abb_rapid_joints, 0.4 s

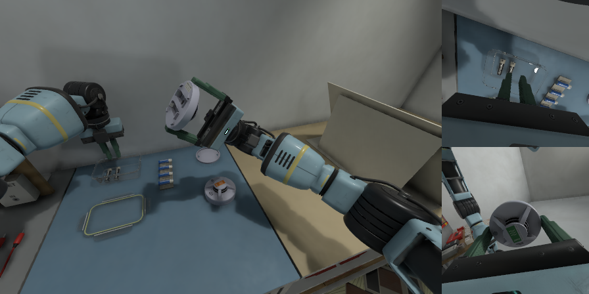R joints 99 11 -71 64 14 68 168, 543 75 319, -32 73 61, 25 -55 79, 99. L joints 115 30 -77 42 -100 95 -147, 677 368 83, 0 0 -100, 39 -92 0, 17. Torso joints 376. Base. Camera 211 0 472, 79 0 -61, 0 -100 0
T_ROB_R: MoveAbsJ [99.1,11.0,-70.6,63.6,14.3,68.2,168.5], vmax, fine, tool0;
T_ROB_R: g_MoveTo 98.8;
T_ROB_L: MoveAbsJ [115.3,30.4,-77.4,41.8,-100.3,94.6,-146.6], vmax, fine, tool0;
T_ROB_L: g_MoveTo 16.6;
Set_torso [376.3];
Set_base [0.0,0.0,0.0];

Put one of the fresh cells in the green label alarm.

T_ROB_R: MoveAbsJ [99.1,11.0,-70.6,63.6,14.4,68.1,168.5], vmax, fine, tool0;
T_ROB_R: g_MoveTo 88.8;
T_ROB_L: MoveAbsJ [115.5,27.8,-76.8,42.6,-100.9,94.4,-126.4], vmax, fine, tool0;
T_ROB_L: g_MoveTo 19.6;
Set_base [0.0,-0.1,0.0];
